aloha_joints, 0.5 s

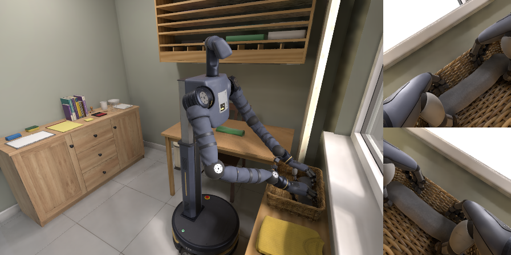R joints 27 22 -58 75 -20 -26 72, 605 -54 45, 38 22 -90, 88 21 42, 66, tips 15 6 124, 21 87 125, 4 87 125, -13 87 122, -28 89 109. L joints 26 25 -58 78 -24 -29 78, 601 84 46, 39 -19 -90, -89 14 -42, 66, tips 15 -6 124, 21 -87 125, 4 -87 125, -13 -88 121, -28 -89 109. Torso joints 762. Base. Camera 534 -1013 788, -49 78 -39, 85 52 -3
[0.449, 0.431, -1.017, 1.365, -0.416, -0.508, 1.361, 0.69, 0.015, -0.006, 0.124, 0.021, -0.087, 0.125, 0.004, -0.087, 0.125, -0.013, -0.088, 0.121, -0.028, -0.089, 0.109, 0.474, 0.377, -1.020, 1.311, -0.357, -0.447, 1.257, 0.68, 0.015, 0.006, 0.124, 0.021, 0.087, 0.125, 0.004, 0.087, 0.125, -0.013, 0.087, 0.122, -0.028, 0.089, 0.109, 0.762, 0.000, 0.000, 0.000]

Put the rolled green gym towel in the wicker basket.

[0.418, 0.426, -0.983, 1.378, -0.489, -0.496, 1.384, 0.68, 0.015, -0.006, 0.125, 0.021, -0.087, 0.125, 0.004, -0.087, 0.125, -0.013, -0.088, 0.122, -0.027, -0.089, 0.110, 0.441, 0.369, -0.980, 1.321, -0.428, -0.430, 1.275, 0.69, 0.015, 0.006, 0.124, 0.021, 0.086, 0.126, 0.004, 0.088, 0.125, -0.013, 0.087, 0.122, -0.028, 0.089, 0.109, 0.762, 0.000, 0.000, 0.000]
